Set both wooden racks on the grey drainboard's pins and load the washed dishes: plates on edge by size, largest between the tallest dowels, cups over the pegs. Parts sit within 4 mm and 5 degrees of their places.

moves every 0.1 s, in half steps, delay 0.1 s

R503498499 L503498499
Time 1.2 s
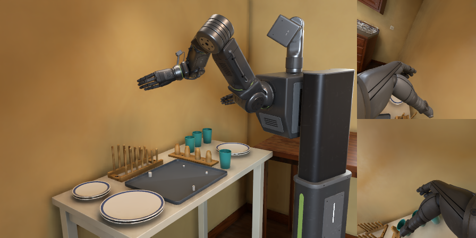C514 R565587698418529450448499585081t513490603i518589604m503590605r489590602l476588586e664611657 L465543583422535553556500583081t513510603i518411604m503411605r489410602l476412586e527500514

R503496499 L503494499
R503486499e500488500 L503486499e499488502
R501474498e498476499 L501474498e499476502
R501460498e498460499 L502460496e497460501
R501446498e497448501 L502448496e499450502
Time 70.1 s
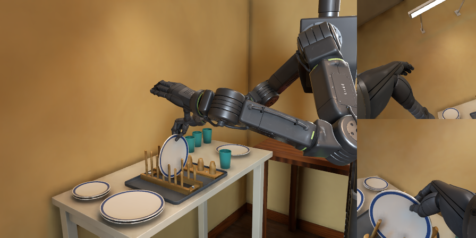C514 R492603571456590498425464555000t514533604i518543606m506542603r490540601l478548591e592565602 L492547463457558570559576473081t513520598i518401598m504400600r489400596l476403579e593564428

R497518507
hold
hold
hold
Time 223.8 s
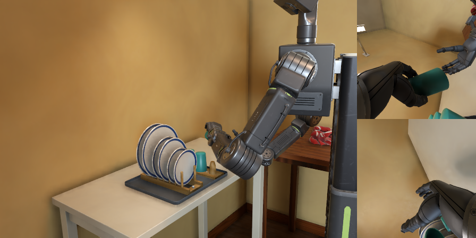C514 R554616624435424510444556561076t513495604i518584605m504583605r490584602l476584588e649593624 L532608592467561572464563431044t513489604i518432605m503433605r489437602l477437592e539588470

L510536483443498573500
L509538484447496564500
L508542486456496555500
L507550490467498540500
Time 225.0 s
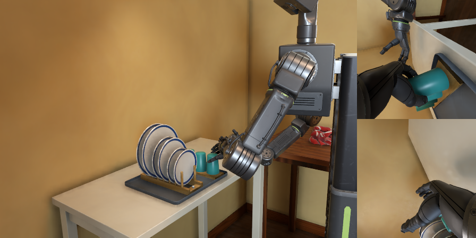C514 R554616624435424510444556561076t513495604i518584605m504583605r490584602l476584588e649593624 L532632588432558544448503415044t513489604i518432605m503433605r489437602l477437592e543593477

hold
hold
hold
Rt500501500 Lt503490499i499507499m501503500
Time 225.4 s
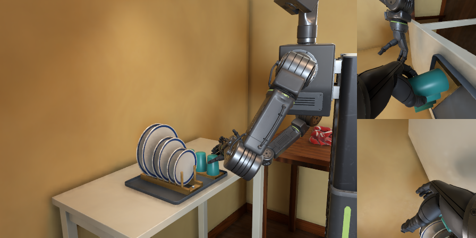C514 R554616624435424510444556561076t513495604i518584605m504583605r490584602l476584588e649593624 L532633588432558544448503415044t511489604i518432605m503433605r489437602l477437592e543593477

Lt501497500i500502500m500501500r500501500
Lt500501500i500499500m500499500r500499500l500499500
Lt500501500i500499500m500499500r500498500l500498500
Lt500502500i500498500m500498500r500498500l500497500
Lt500502500i500498500m500498500r500497500l500497500
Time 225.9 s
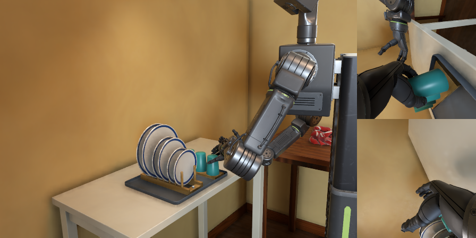C514 R554616624435424510444556561075t513496604i518584605m504583605r490584602l476584588e649593624 L532633588432558544448503415048t510491604i517430605m503431605r489435602l477435592e543593477

Lt501506500i500495500m500494500r500493500l500493500
Lt502511500i500490500m500489500r500486500l500487499
Lr501487500l501488498
hold
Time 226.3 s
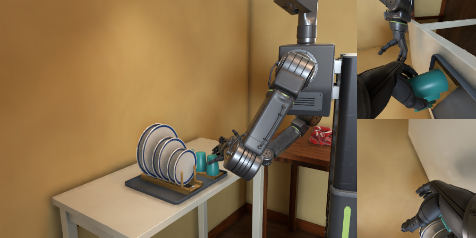C514 R554616624435424510444556561075t513496604i518584605m504583605r490584602l476584588e649593624 L532633588432558544448503415066t512500604i518421605m503421605r489422602l476422591e543593477

Ll500496498
hold
hold
L501498498l500500501
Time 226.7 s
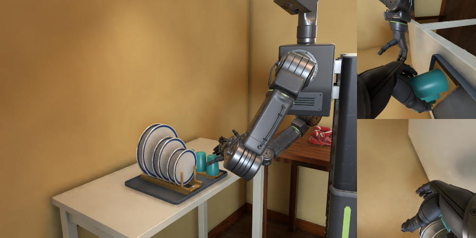C514 R554616624435424510444556561075t513496604i518584605m504583605r490584602l476584588e649593624 L532633588432558544448503415070t512502604i518420605m503420605r490419602l477419589e543593477

R500498500501498498500 L501494498
R493500515508484488500 L501482498l500501500
R484500532517468477500 L501466498l500499500
R473502551527452464500 L496444494500502500500
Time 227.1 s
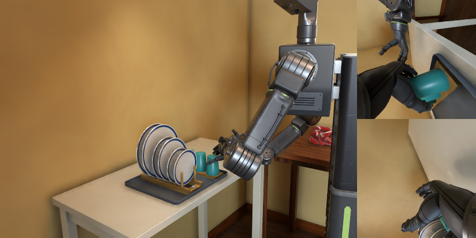C514 R552616626431427503442557559075t513496604i518584605m504583605r490584602l476584588e650591628 L532631588432558544448504415070t512502604i518420605m503420605r490419602l477421590e542592476

R466500561535442452500 L487426490500504500500
R459500567540440444500 L468408475500510500500
R457498571544444436500 L448398459502516501500
R456498570548450432500 L427388443502524501500
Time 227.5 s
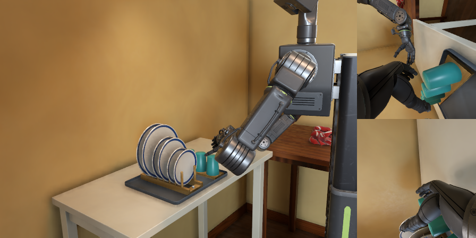C514 R546617635419452466441562552075t513496604i518584605m504583605r490584602l476584588e648575647 L528618585434558547444503417070t512502604i518420605m503420605r490419602l477418589e533584472

R456496570550456426500 L414384433500528500500
R454496569554464423500 L405378427500532500500
R455494567554472423500 L406378425500532500500
R461494559549482430500 L414388433501528498500
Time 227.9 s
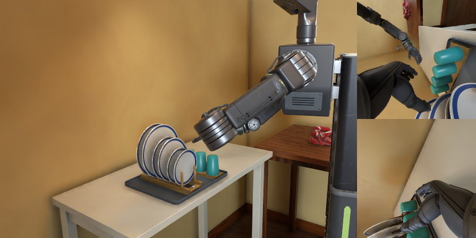C514 R538618645420499441456568559075t513496604i518584605m504583605r490584602l476584588e643559658 L515600575443558558430503428070t512502604i518420605m503420605r490419602l477418589e518556462

R467494549542490440500 L420400443503522499500
R473496541537494446500 L424410449503516499500e481258529
R472496538534498447500 L417406445502518501500e504274539
R470496539537500446500 L409396438499522502500e525326518
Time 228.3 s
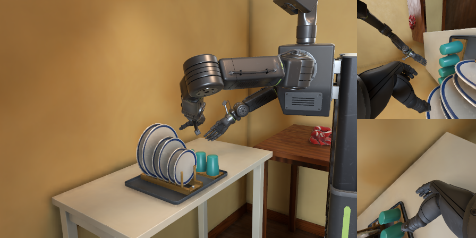C514 R533619653429537441474565572075t513496604i518584605m504583605r490584602l476584588e639557660 L504585567450557566422505437070t512502604i518420605m503420605r490419602l477418589e514519463

R475496531530502457500 L412394432497526501500e533386495
R486496518 L421402432496526500500e530436481
L441430445e521466483
R500498500 L465460465496510500500e510484493
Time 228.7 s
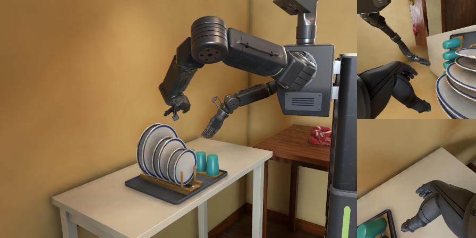C514 R530619657437557447486559580075t513496604i518584605m504583605r490584602l476584588e633559660 L491569557460557572414504449070t512502604i518420605m503420605r490419602l477418589e519504461

hold
hold
hold
hold
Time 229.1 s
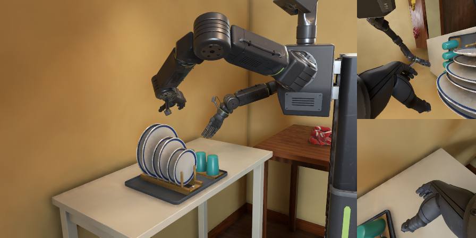C514 R530619657437557447486558580075t513496604i518584605m504583605r490584602l476584588e633559660 L489567556461558572413503450070t512502604i518420605m503420605r490419602l477418589e519503460

hold
hold
R502498496
hold
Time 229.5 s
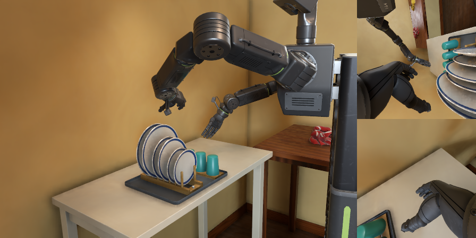C514 R530619657437557447486558580075t513496604i518584605m504583605r490584602l476584588e633559660 L489567556461558571413503450070t512502604i518420605m503420605r490419602l477418589e519503460

R502498496
hold
hold
hold
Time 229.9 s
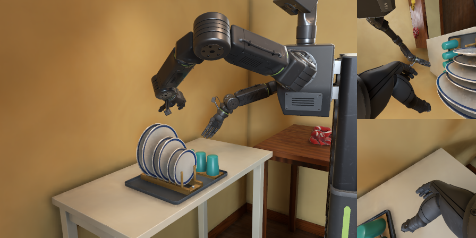C514 R530619657437557447486558580075t513496604i518584605m504583605r490584602l476584588e633559660 L489567556461558571413503450070t512502604i518420605m503420605r490419602l477418589e519503460

done
